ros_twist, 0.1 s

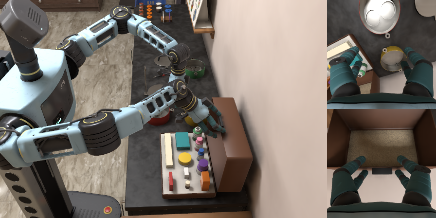R 654 80 238, 69 13 -71, -18 98 0, 66, tips 19 -41 131, 19 41 131, -19 41 131, -19 -41 132. L 489 312 151, 0 0 -100, 24 97 0, 95, tips 18 56 131, 19 -56 131, -19 -56 131, -19 56 131. Base. Camera 577 -706 1013, -11 73 -68, 99 15 0

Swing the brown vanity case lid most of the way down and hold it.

right_twist: {linear: {x: -0.005, y: -0.001, z: -0.005}, angular: {x: 0.00, y: 0.00, z: 0.00}}
right_gripper: {position: 0.066}
right_thumb: {thumb_x: 0.000, thumb_y: 0.000, thumb_z: 0.000}
right_index: {index_x: 0.000, index_y: 0.000, index_z: 0.000}
right_middle: {middle_x: 0.000, middle_y: 0.000, middle_z: 0.000}
right_ring: {ring_x: 0.000, ring_y: 0.000, ring_z: 0.000}
left_twist: {linear: {x: 0.000, y: 0.000, z: 0.000}, angular: {x: 0.00, y: 0.00, z: 0.00}}
left_gripper: {position: 0.096}
left_thumb: {thumb_x: 0.000, thumb_y: 0.000, thumb_z: 0.000}
left_index: {index_x: 0.000, index_y: 0.000, index_z: 0.000}
left_middle: {middle_x: 0.000, middle_y: 0.000, middle_z: 0.000}
left_ring: {ring_x: 0.000, ring_y: 0.000, ring_z: 0.000}
cmd_vel: {linear: {x: 0.000, y: 0.000}, angular: {z: 0.00}}
